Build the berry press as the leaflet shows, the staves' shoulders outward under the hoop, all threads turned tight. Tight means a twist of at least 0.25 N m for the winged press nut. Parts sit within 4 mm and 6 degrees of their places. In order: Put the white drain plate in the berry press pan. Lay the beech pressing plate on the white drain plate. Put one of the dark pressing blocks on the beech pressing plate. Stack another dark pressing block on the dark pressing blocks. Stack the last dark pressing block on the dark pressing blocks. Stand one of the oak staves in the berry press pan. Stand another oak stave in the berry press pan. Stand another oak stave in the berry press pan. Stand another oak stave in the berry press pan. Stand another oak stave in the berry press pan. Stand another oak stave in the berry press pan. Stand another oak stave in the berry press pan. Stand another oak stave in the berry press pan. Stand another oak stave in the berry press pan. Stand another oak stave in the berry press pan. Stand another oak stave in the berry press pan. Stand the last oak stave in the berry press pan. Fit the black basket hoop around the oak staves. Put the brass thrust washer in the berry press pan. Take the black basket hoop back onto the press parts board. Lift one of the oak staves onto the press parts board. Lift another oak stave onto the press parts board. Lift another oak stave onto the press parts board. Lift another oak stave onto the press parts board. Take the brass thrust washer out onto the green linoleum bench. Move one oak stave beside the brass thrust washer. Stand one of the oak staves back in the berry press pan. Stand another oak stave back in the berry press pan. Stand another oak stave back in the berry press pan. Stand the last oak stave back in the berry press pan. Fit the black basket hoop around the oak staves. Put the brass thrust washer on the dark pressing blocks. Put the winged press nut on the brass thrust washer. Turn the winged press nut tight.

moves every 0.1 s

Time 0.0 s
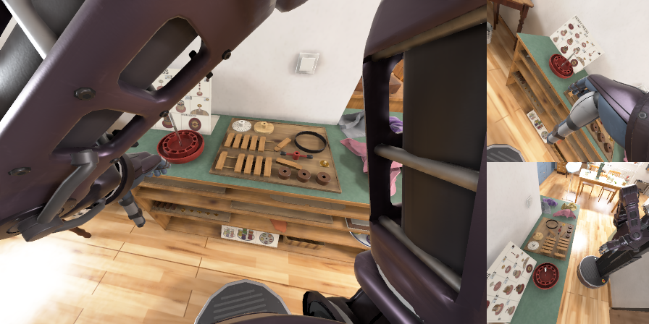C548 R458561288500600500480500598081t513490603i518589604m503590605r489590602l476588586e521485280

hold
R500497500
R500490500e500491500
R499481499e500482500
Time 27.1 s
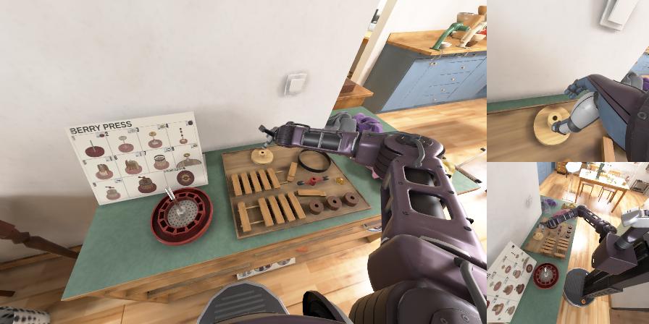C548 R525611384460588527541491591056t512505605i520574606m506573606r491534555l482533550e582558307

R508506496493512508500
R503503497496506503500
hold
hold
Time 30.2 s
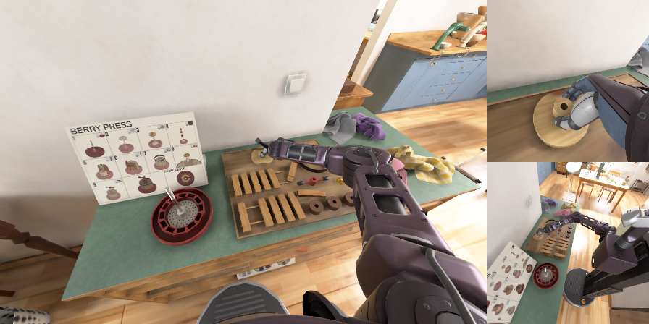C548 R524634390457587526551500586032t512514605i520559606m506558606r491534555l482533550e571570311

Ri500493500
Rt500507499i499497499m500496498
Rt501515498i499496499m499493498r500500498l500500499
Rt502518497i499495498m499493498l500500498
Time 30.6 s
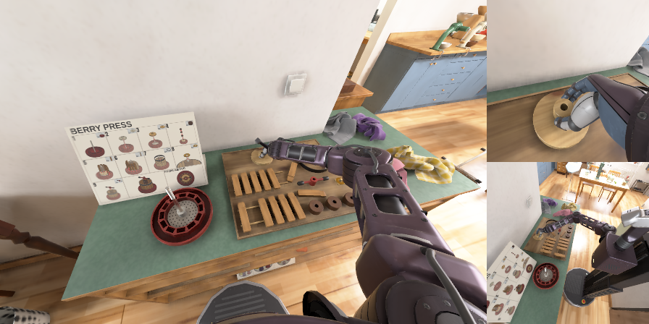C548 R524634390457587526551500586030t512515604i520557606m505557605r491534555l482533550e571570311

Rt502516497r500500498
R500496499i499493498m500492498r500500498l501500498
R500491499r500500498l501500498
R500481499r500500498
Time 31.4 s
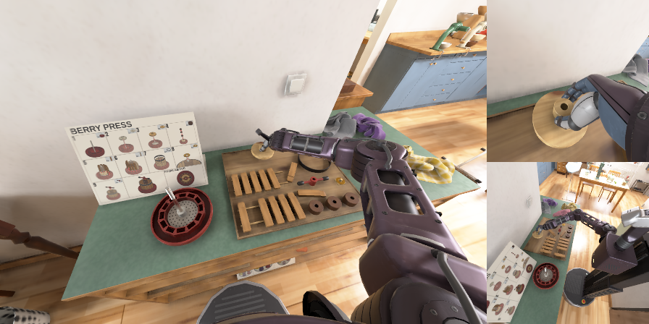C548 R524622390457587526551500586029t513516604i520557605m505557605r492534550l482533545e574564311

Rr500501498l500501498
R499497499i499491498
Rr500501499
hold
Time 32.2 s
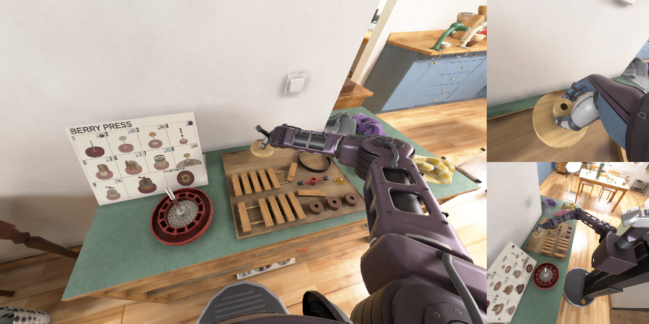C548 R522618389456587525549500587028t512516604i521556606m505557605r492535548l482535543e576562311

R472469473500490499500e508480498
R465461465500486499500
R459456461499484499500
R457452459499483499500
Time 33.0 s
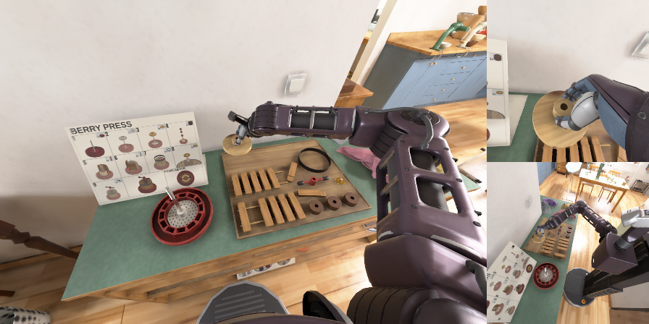C548 R494588361453588507513500599028t512516604i521556605m505557605r492536547l482535543e575545312

R450477453499481499500
R447487450499480499500e471490511
R445494449500479499500e467490511
R445498448500479499500e463492511
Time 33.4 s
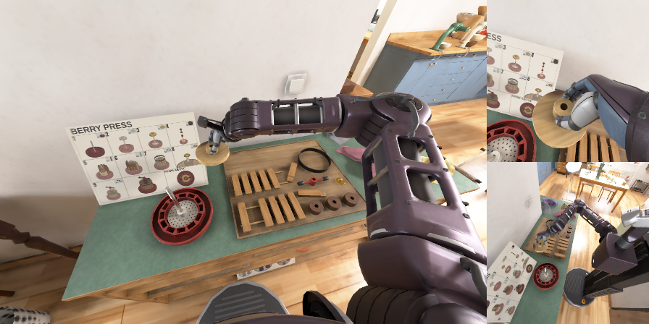C548 R477582344454588495491500600028t512516604i521556605m505557605r492536547l482535543e565540315

R445500448500479499500e459496511
R447500450500480499500e458499510
R452502455500482499500e458499507
R461505464500486499500e463500504
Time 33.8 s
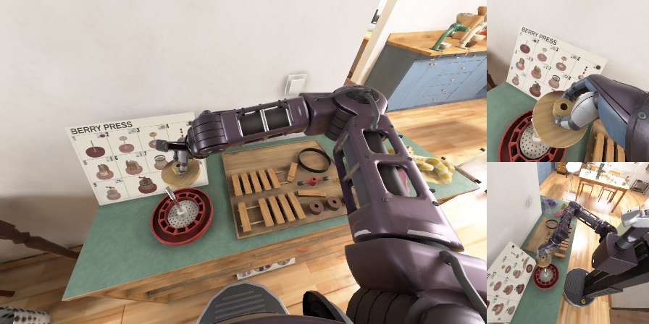C548 R455582322459589482462500592028t512516604i521556605m505557605r492536547l482535543e549539319

R472506473500490500500
R484507484500494500500
R493505493
R498504498
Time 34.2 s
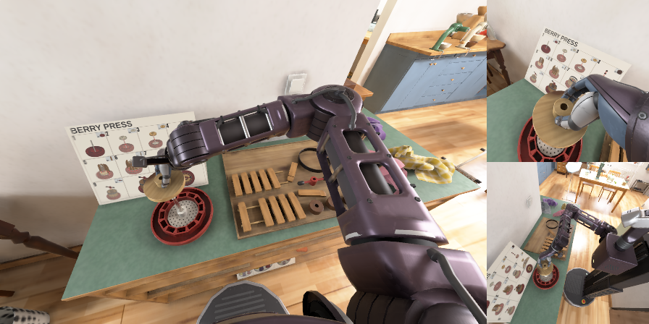C548 R447585315461590479453501588028t512516604i521556605m506557605r492536547l482535543e541540320

hold
R500500499t503520495i498491497m499489495
hold
hold
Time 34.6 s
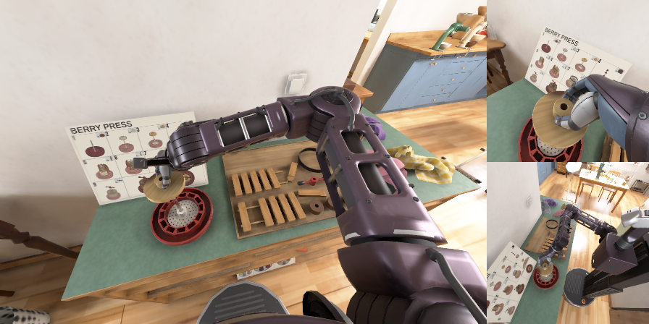C548 R447585315461590478453501588028t513516604i520556605m505557605r492536547l482535543e541540320

R499500499500500501500
R499503500500500502500
R500505501500499503500
R500505500
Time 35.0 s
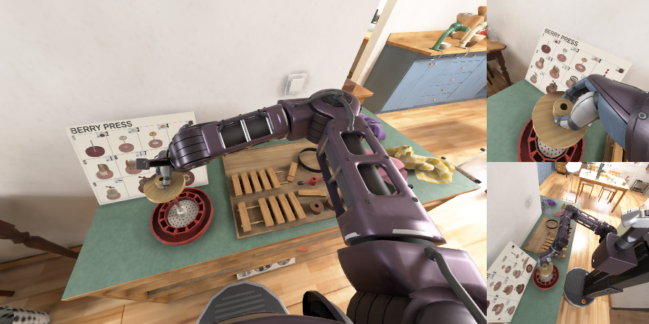C548 R447586316459589478453500588028t513516605i520556605m505557605r492536547l482535543e542542320

R500505499t501519496
R499505499
R499505499
R499505499t500520495i499492498
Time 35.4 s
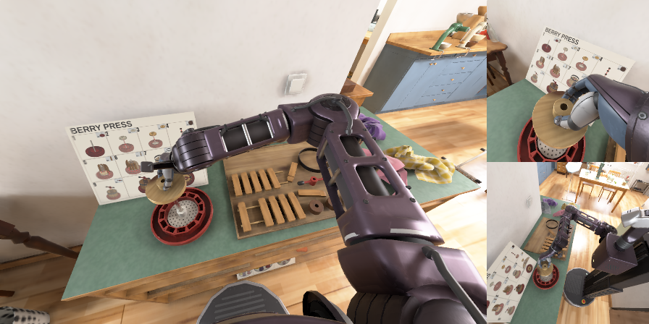C548 R447588316459588478452499588028t513515605i520556605m505556605r492536547l482535543e543544320

hold
R499502499
hold
hold
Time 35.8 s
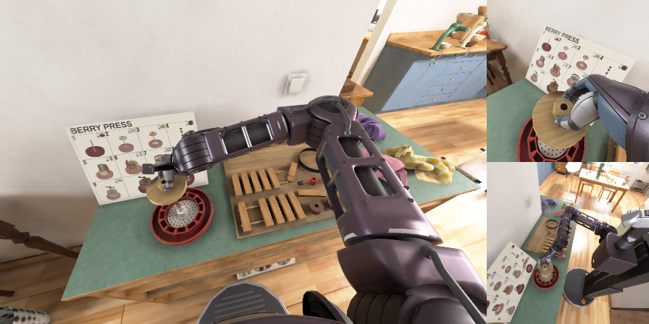C548 R447589316459588478452499588028t513515605i520556605m505556605r492536547l482535543e543545320

hold
R500505499
R500513499
R499525499
R499534499500501500500
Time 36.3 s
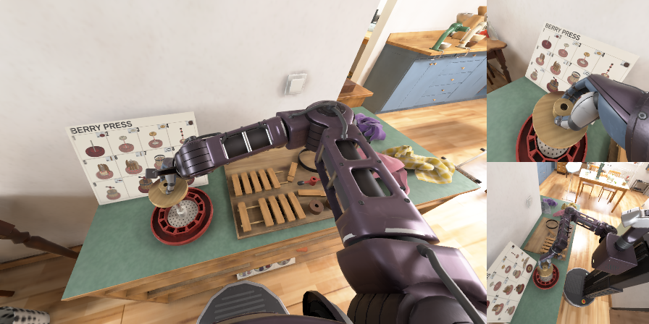C548 R447594316459588478452499588028t513516604i520556605m505556605r492536547l482535543e542549320

R499540499e498526500
R499542500e498525499
R499543500
R499541500
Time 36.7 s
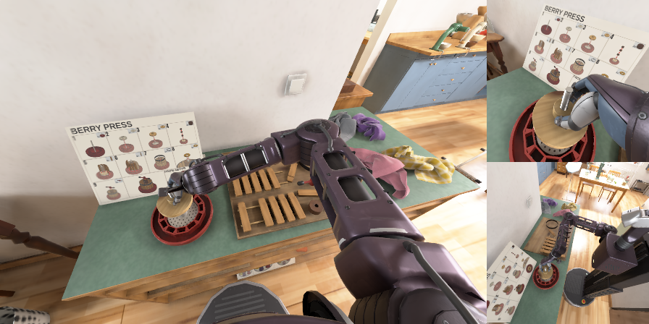C548 R447610316458588478453500588028t512515604i520556605m505556605r492536547l482535543e541559320

R499535499t500520496
R500528499
R500518499
R500510500
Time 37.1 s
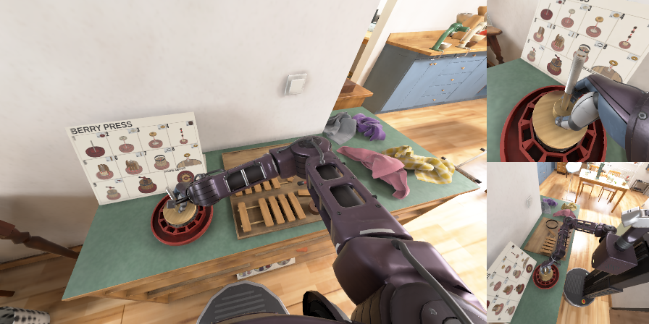C548 R447622316458588478453500588028t511515605i520556605m504556605r492536547l482535543e541569318

hold
R499501499t501515497i499494499m500492497
Rt500505499i500498499m500497499
Rt500499500i500501500m500501500
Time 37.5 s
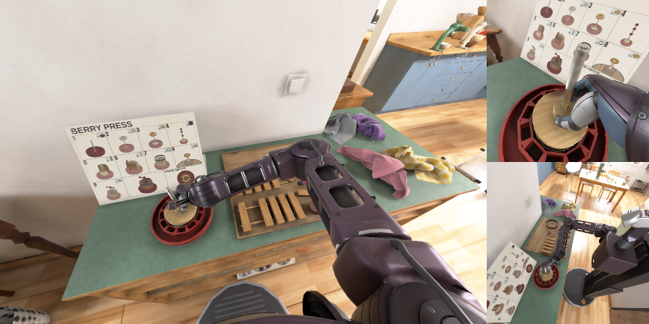C548 R447623316458588478453500588029t511515605i520556605m504556605r492536547l482535543e541569318

Rt500497500i500503500m500503500
Rt500495500i500505500m500506500
Rt501492500i500512500m500512500r500500503l501498502
Rt501496500i500510500r500499503l500499502
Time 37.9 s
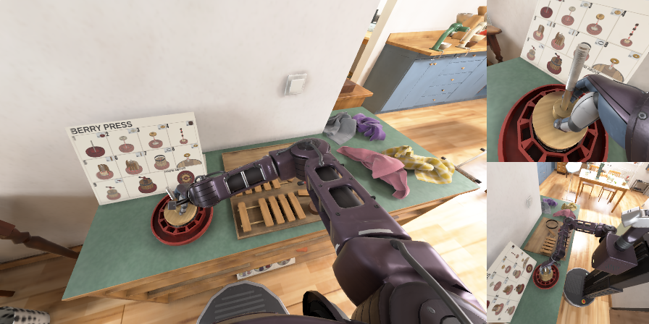C548 R447623316458588478453500588041t511509605i520563605m505563605r492536548l482535543e541569318

Rt501500500m501506500r500498506l500499505
Rr500499503l500499504
Rr500500503l500500502
Rr500500502l500500501
Rl500500501
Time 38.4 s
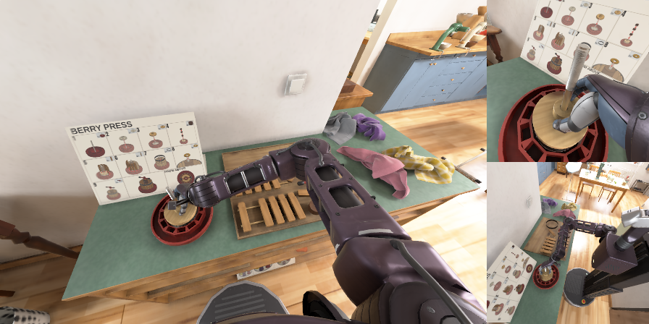C548 R447623316458588478453500588047t512509605i520569605m505569605r492534554l482533548e541569318

Rr500500502
Rl500500501
R500498500l501500501
R502494501
R505488502t500490500i500511500m500511500
R510482504e510482503
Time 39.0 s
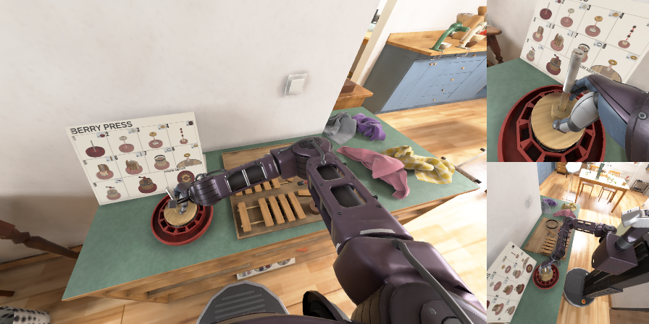C548 R448621316458588478453500588052t512507605i520572606m506571605r492534555l482533550e542568318

R516478506500501499500
R525477508500503499500
R536482509500507500500
R548488509500511500500e546492493
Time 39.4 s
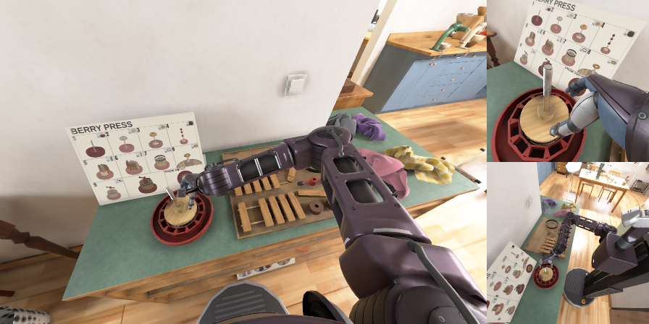C548 R457613319458588480457500590068t512499605i520580605m506580605r492534555l483533550e552561319

R559496509500515500500e553498487
R566502509500518500500e558501481
R570505509500520500500e560505474
R571507508500521500500e558504469
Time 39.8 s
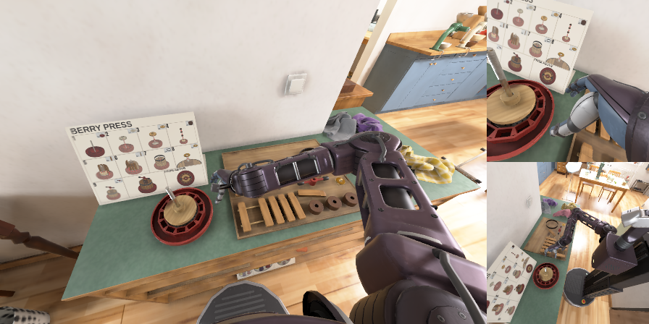C548 R481612324454588490478499598068t512499605i520580605m505580605r492534555l483533550e573561312

R572507508500522500500e557504463
R572508509500522500500e555500459
R572507509500521500500e550497455
R571507508500521500500e545494453
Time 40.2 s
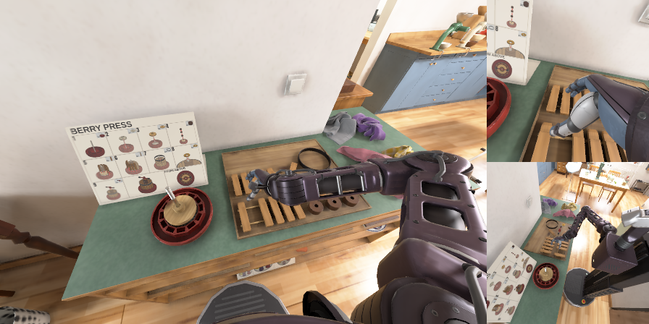C548 R509615329452588504506499600068t512499605i520580605m505580605r492534555l483533550e594561297

R571507506500521500500
R571507503500521500500
R571507499500521500500
R571506496500521500500
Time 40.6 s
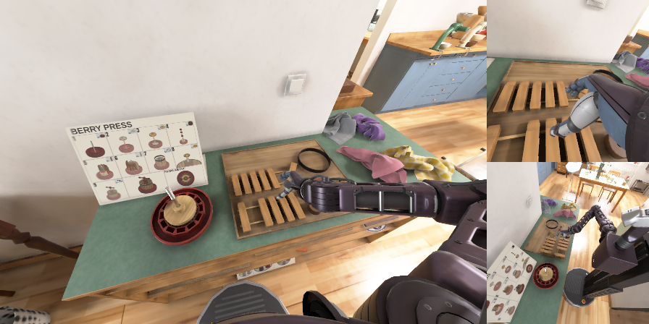C548 R537618331454587517534500594068t512499605i520580605m505580605r492534555l483533550e609559278

R571506493500521500500
R571506492500521500500
R571507491500521500500
R571507491500521500500e509488457
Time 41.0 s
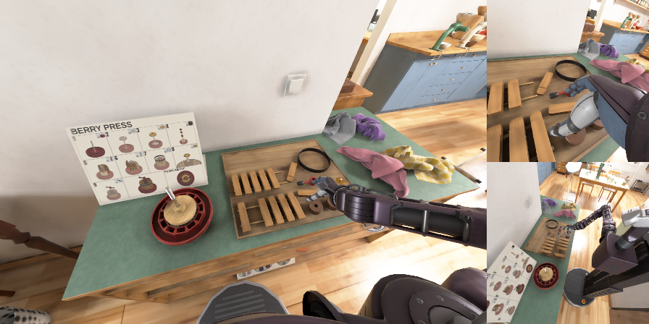C548 R565620329460587529559500581068t512499605i520580605m505580605r492534555l483533550e616553259

R571506491501522500500e506491461
R571506491501522500500e503493467
R566505492500520500500e501493474
R559506493500518500500e501495480
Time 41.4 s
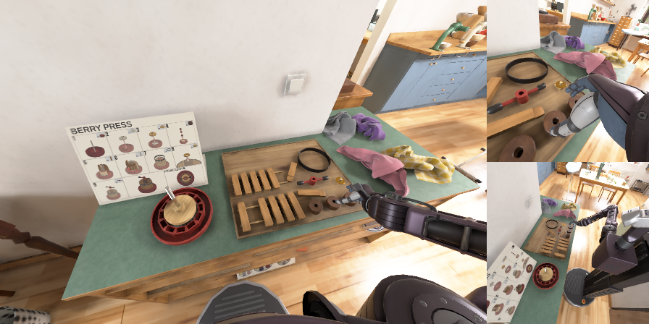C548 R593623326469587540579500562068t512499605i520580605m505580605r492534555l483533550e617549245

R547505494500514500500
R534503496500510499500
R519501498500506499500
R508500500
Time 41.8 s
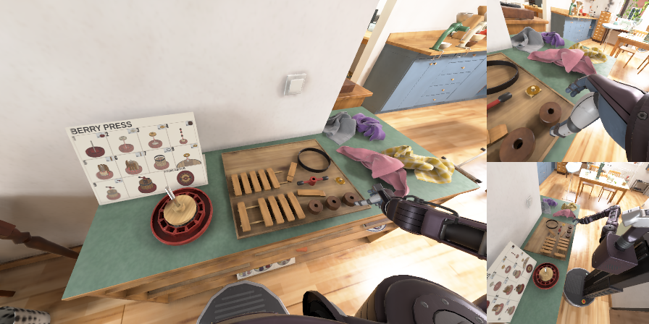C548 R608624324475587544587500549068t512499605i520580605m505580605r492534555l483533550e617549241

hold
hold
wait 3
R498500501
R498500502
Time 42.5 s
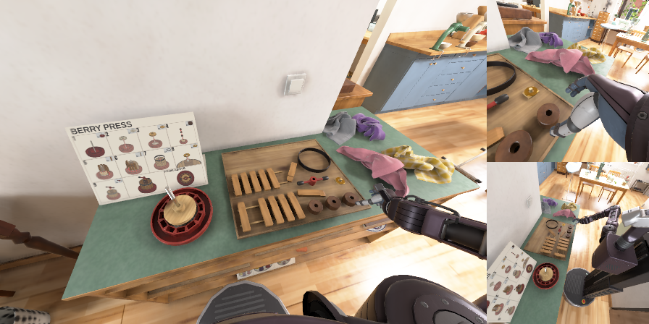C548 R608624325476587544587500549068t512499605i520580605m505580605r492534555l483533550e617549242

hold
hold
hold
R497503503
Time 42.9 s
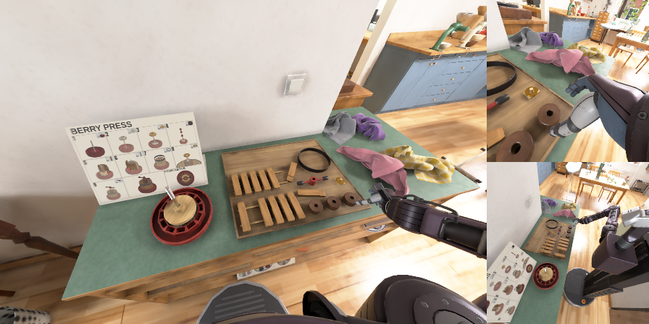C548 R608624325476587544587500549068t512499605i520580605m505580605r492534555l483533550e617549242

R495508507
R493515512
R492519514
R493521512
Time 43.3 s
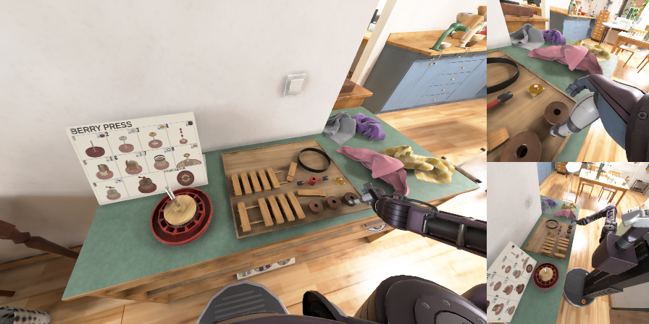C548 R606630329476586544587500549068t512499605i520580605m505580605r492534555l483533550e617551248

R494520507
R496515503
R498510501
hold
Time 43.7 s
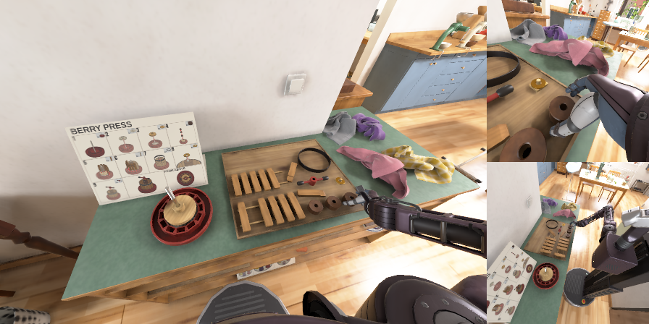C548 R605635331476587544587500549068t512499605i520580605m505580605r492534555l483533550e616553255

hold
hold
Rt500504500i500495500m500495500
hold
Rt500504500i500495500m500495500
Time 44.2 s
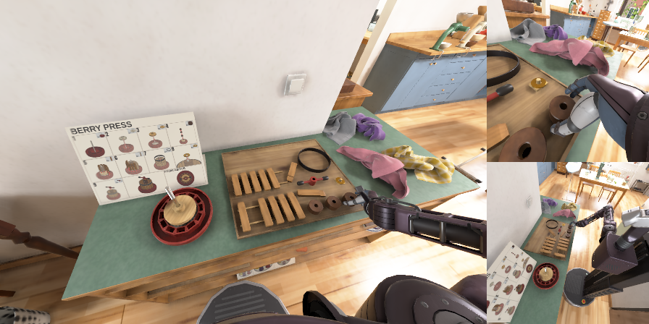C548 R605636331476587544587500549062t512502605i520576605m505576605r492534555l483533550e616554255

Rt500504500i500495500m500495500
Rt500504500i500495500m500495500
Rt500504500i500495500m500495500
Rt500504500i500495500m500495500
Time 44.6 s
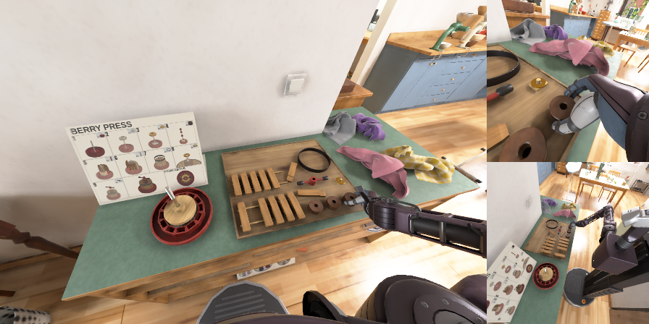C548 R605636331476587544587500549050t512507605i520569605m505570605r492534555l483533550e616554255

Rt500504500i500495500m500495500
Rt500504500i500495500m500495500
Rt500504500i500495500m500495500
Rt500499500i500495500m500501500
Rt500504500i500499500m500499500
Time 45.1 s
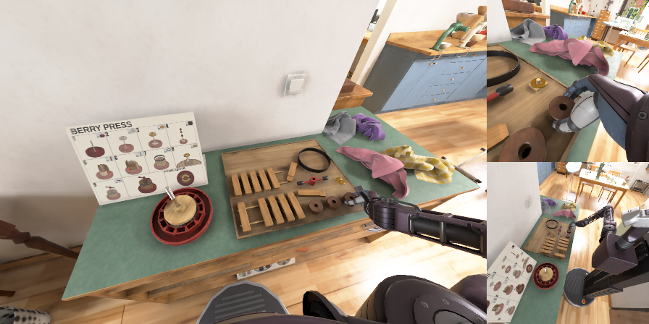C548 R605636331476587544587500549045t512508605i520564606m505566605r492534555l483533550e616554255

Rt501512499i499496499m500496499r500500498l500500499
Rt501520497i499493498m500492498l500500498
Ri499492498m500491498r500500497
R499494500t501519497i499490499m500490498l500500498
R499487500i499489499r500500498l500500498
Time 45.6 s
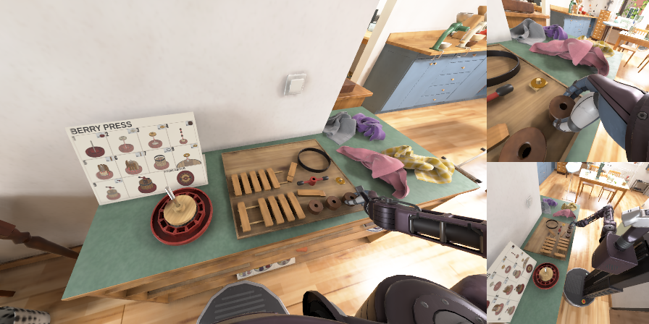C548 R605635331476587544587500549041t512511604i520564605m506565605r492534553l482533547e616553255

R499476500r499500498
R499469500r499500498l500500498
R499470500
R499477500i499490498r500500498l500501498
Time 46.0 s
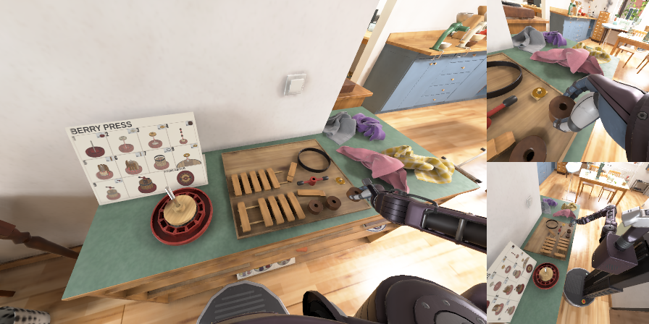C548 R605625331476587544587500549041t512511605i520564606m506565605r491534550l482533545e617551248

R499487500
hold
Rr500501498l500501499
hold
hold
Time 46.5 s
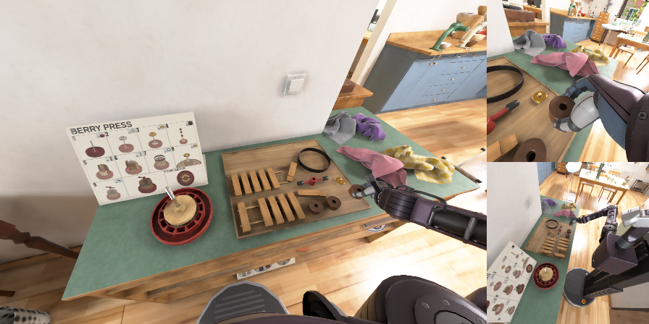C548 R605622331476587544587500549041t512511605i520564606m506565605r492535548l482535543e617550247

R492498503500499500500
R483496506500497500500
R468492511500493500500
R455489516500490500500
